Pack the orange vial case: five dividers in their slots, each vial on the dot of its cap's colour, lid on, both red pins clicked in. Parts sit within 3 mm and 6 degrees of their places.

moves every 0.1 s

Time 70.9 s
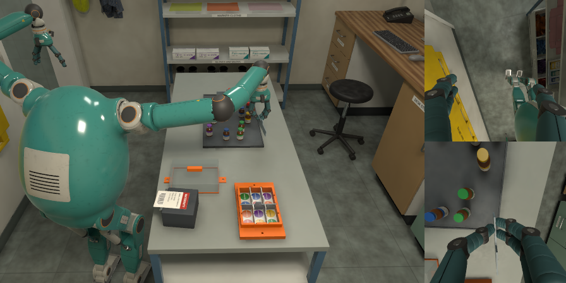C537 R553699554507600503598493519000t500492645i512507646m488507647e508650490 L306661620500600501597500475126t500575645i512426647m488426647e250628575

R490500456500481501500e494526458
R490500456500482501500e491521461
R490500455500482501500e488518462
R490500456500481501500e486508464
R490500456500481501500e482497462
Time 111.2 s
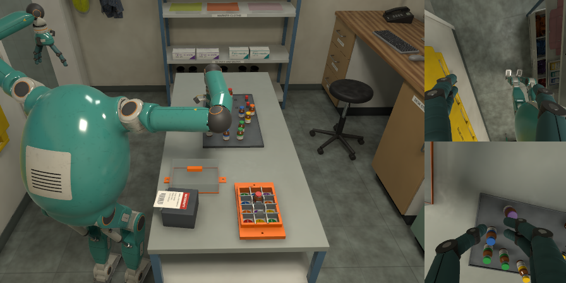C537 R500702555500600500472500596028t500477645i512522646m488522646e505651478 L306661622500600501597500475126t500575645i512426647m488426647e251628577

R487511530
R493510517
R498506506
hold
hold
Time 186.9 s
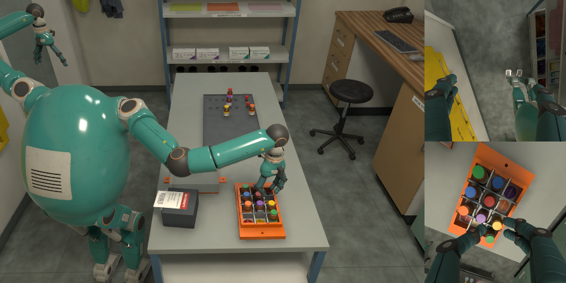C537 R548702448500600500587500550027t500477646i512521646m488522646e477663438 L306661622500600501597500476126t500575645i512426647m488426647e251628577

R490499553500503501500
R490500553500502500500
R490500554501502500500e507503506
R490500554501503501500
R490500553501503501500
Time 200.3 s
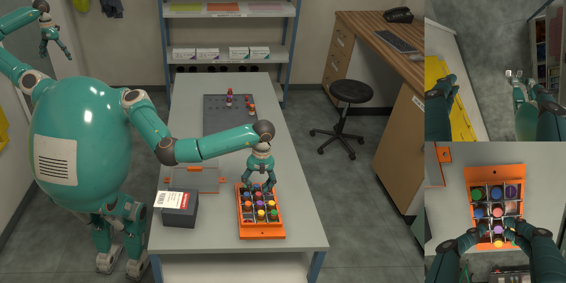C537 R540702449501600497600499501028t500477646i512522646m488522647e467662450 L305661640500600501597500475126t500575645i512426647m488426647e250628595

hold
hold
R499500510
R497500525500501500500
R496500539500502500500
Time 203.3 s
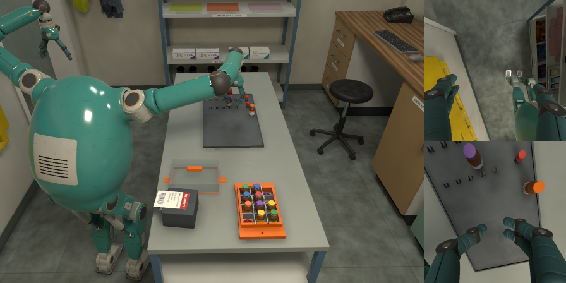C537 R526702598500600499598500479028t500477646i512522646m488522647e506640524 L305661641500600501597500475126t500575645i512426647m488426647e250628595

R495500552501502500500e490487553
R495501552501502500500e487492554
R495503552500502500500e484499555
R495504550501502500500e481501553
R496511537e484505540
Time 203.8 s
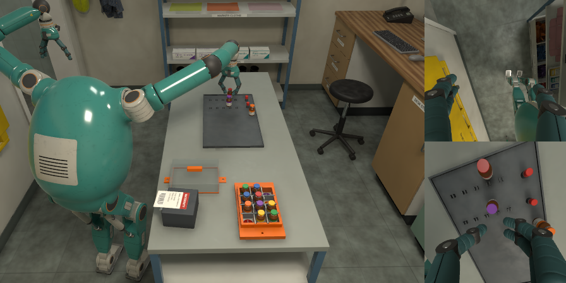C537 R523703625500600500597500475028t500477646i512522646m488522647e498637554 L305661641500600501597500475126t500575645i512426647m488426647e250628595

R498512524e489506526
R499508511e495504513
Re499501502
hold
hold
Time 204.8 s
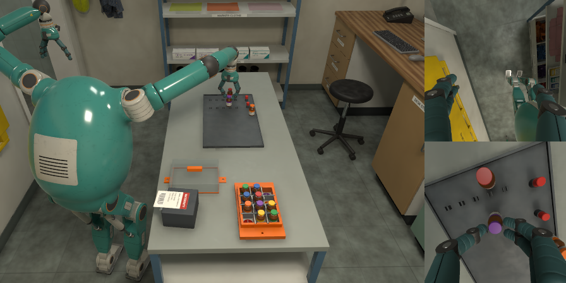C537 R523713629500600500597500475028t500477646i512522646m488522647e495640561 L305661641500600501597500475126t500575645i512426647m488426647e250628595

hold
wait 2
R499500501
hold
hold
R500500501
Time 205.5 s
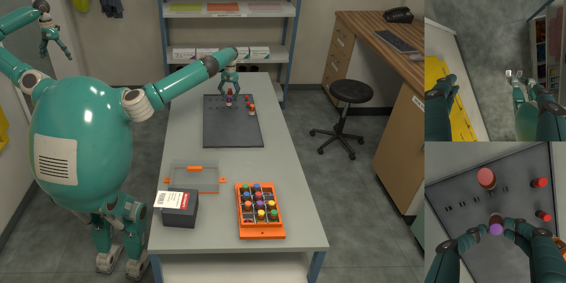C537 R523713630500600500597500475028t500477646i512522646m488522647e495641561 L305661641500600501597500475126t500575645i512426647m488426647e250628595

hold
R500500500
Rt500504500i500497500m500496500
Rt500505500i500496500m500495500
Rt500505500i500496500m500495500
Rt500505500i500496500m500495500
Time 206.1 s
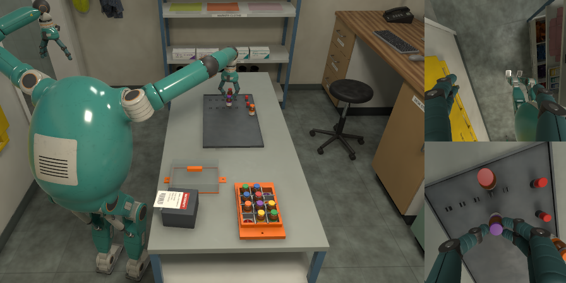C537 R523713630500600500597500475020t500481646i512518646m488518647e495641562 L305661641500600501597500475126t500575645i512426647m488426647e250628595

Rt500502500i500499500m500499500
Rt500506498i500496499m500496499
Rt500509496i500494498m500493497
Rt500505498i500497499m500495498
Rt500505498i500496499m500494498
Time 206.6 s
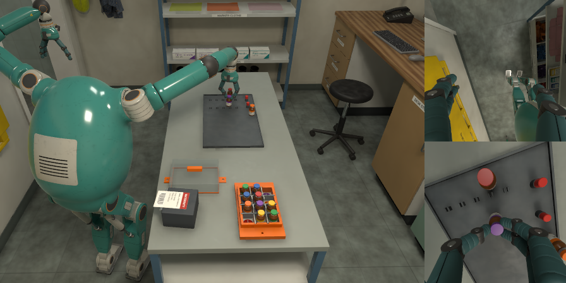C537 R523713630500600500597500475014t500485645i512516646m488516646e495641562 L305661641500600501597500475126t500575645i512426647m488426647e250628595

Rt500506498m500494498
Ri500495498
Rt500508497i500494498m500492497
hold
R500498500i500494498
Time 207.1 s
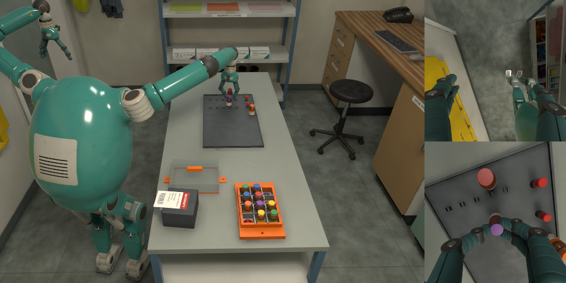C537 R523713630500600500597500475014t500485645i512515646m488516646e495641562 L305661641500600501597500475126t500575645i512426647m488426647e250628595

R500490500t500509497
R500479500
R500465498i500493498m500492498
R501457492
R504463476t500509496m500491497
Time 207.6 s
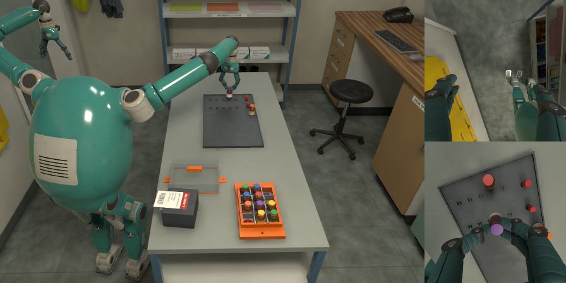C537 R523699629500600501597500475013t500485645i512515646m488516646e495636559 L305661641500600501597500475126t500575645i512426647m488426647e250628595

R507476459499501500500
R510488449499502500500
R510496447500502500500
R509500447500503500500
R509500446499503500500t500510496i500492497
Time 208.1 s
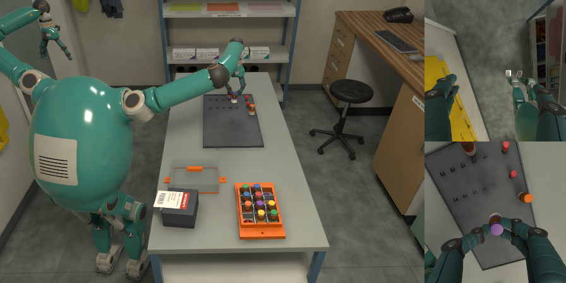C537 R528693600500600500596500471013t500485645i512515646m488516646e504637532 L305661641500600501597500475126t500575645i512426647m488426647e250628595

R509500446499503500500t500511496m500490496
R509500446e505524452
R509500446500502501500
R510500446499503500500
R509500447499503500500
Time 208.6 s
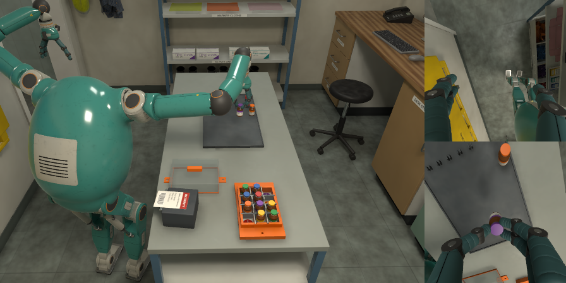C537 R532693574500600500595500467013t500485645i512515646m488515646e506650505 L305661641500600501597500475126t500575645i512426647m488426647e250628596

R509500447499503500500e491516460
R509500446e487509460
R509500446500502501500e484503461
R509500446500503501500e483502464
R509499447499503500500e482504466
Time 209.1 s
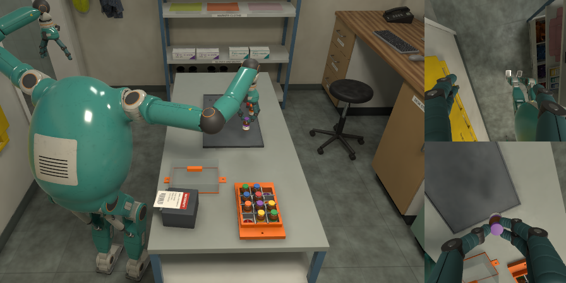C537 R538693542500600500593501462013t500485645i512515646m488515646e499656484 L305661641500600501597500475126t500575645i512426647m488426647e250628595

R509500447499503499500e483506471
R510500447e482507472
R509500446500502500500e482506475
R509500446500503500500
R509500447499503500500
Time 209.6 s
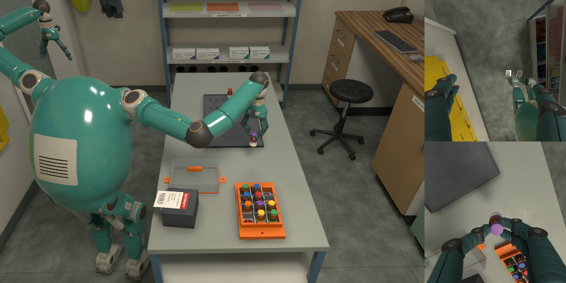C537 R542693516500600500591500458013t500485645i512515646m488515646e489659469 L305661641500600501597500475126t500575645i512426647m488426647e250628596

R509500447499503500500
R509500447
R509500447500502500500
R509500447500503500500
R510500447499503500500
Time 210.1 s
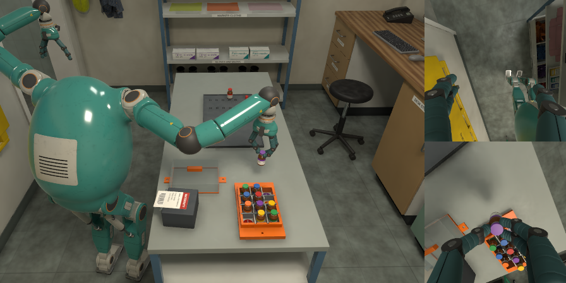C537 R547693484499600500589501453013t500485645i512515646m488515646e482659461 L305661641500600501597500475126t500575645i512426647m488426647e250628595

R510502447499503500500
R509505450
R506511462
R504514476
R502510489
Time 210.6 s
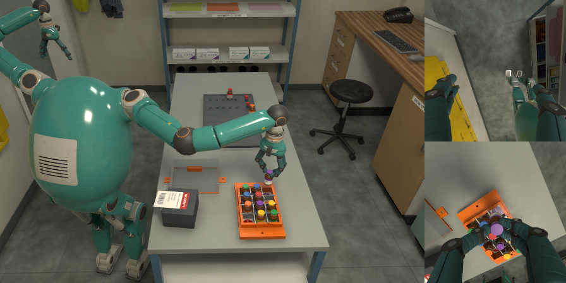C537 R551697464499600500588501452013t500485645i512515646m488515646e480659460 L305661641500600501597500475126t500575645i512426647m488426647e250628595

hold
hold
hold
R500508501500501499500
R500517501499501498500
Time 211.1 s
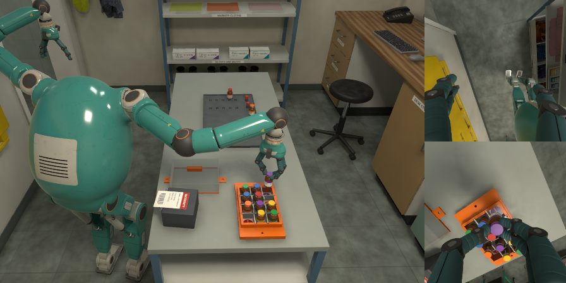C537 R551699464500600499587500451013t500485645i512515646m488515646e479660459 L305661641500600501597500475126t500575645i512426647m488426647e250628595

R499524500499501498500
R499526500
R500524500500500499500
R500520501
R500514500
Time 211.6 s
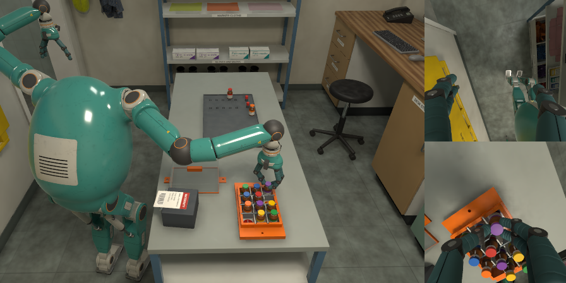C537 R551712464502600498587497451013t500485645i512515646m488515646e477668457 L305661641500600501597500475126t500575645i512426647m488426647e250628595

R500509500
hold
R500501500
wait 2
Rt500505498i500496498m500495498
Rt500499500i500499500m500499500
Rt500498500i500501500m500501500
Rt500498500i500503500m500503500
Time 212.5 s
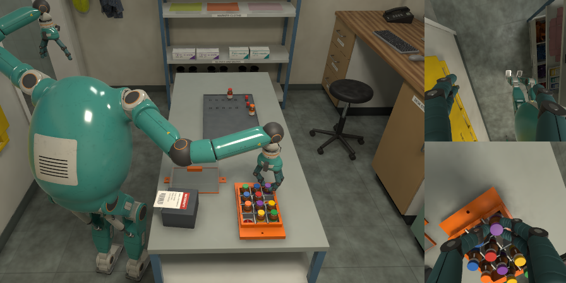C537 R551713464502600498587497451015t500483645i512516646m488516646e476669457 L305661641500600501597500475126t500575645i512426647m488426647e250628595

Rt500497500i500504500m500504500
Rt500496500i500504500m500504500
hold
Rt500497500i500502500m500502500
hold
Ri500502500m500501500
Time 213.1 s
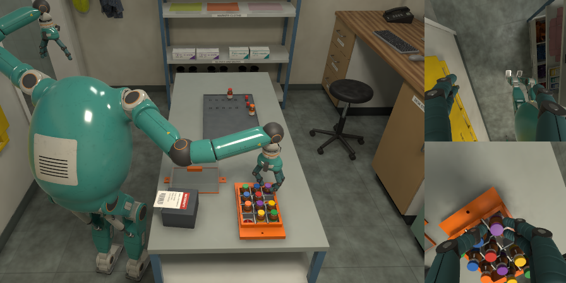C537 R551714464502600498587497451026t500478645i512521646m488521646e476669457 L305661641500600501597500475126t500575645i512426647m488426647e250628595

hold
Rt500499500
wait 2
R500490500
R500480502
R500474516
R500474532
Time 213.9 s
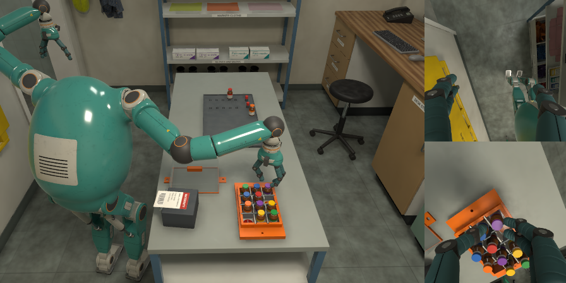C537 R551707466502600499587497451028t500477645i512522646m488522646e477666458 L305661641500600501597500475126t500575645i512426647m488426647e250628595

R501481545
R501492551e514496511
R500498554501500501500e515498513
R500500555
R500500555
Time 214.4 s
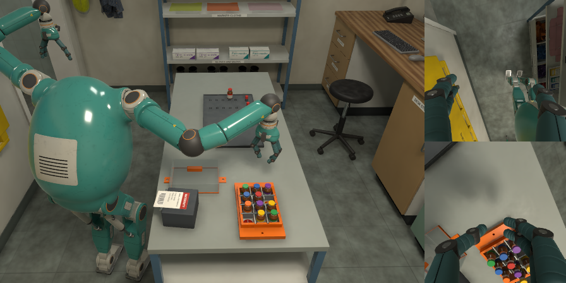C537 R551702493502600499587498451028t500477645i512522646m488522646e485664464 L305661641500600501597500475126t500575645i512426647m488426647e250628596

R500500555
R500500555
R500500555
R500499555501500501500e519483526
R501500555e518479528
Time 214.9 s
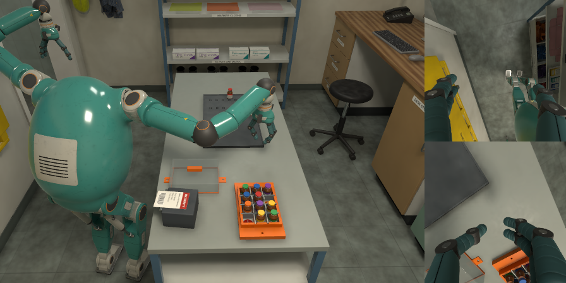C537 R551702523501600499587498451028t500477645i512522646m488522646e495661476 L305661641500600501597500475126t500575645i512426647m488426647e250628596

R500500554
R500500555
R500500555
R501500554
R500499555501499501500e513482543
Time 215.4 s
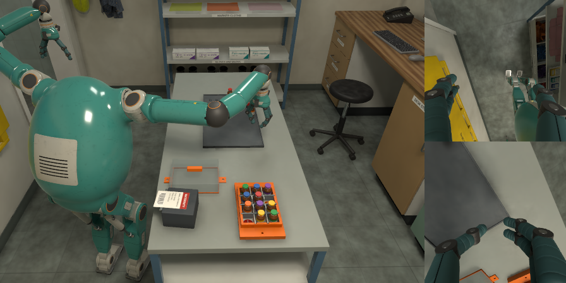C537 R551702549501600499587499451028t500477645i512522646m488522646e504654495 L305661641500600501597500475126t500575645i512426647m488426647e250629596

R500499555
R500500555
R500500555
R500500555
R500500555501500500500
